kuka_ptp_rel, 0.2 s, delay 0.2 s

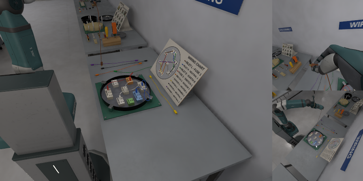R joints 31 -4 97 29 61, 564 -263 542, 72 18 -67, 25 -97 2, 1, tips 15 35 125, 16 58 126, 7 44 64. Torso joints 625. Base. Camera -573 -314 766, 75 -14 -65, -18 -98 0

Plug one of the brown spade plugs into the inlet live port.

PTP_REL {A1 0.05, A2 0.02, A3 -0.02, A4 0.00, A5 -0.01}
GRIP(0.2)
SET_base({forward 0.0, left 0.0, turn_left -1.48})
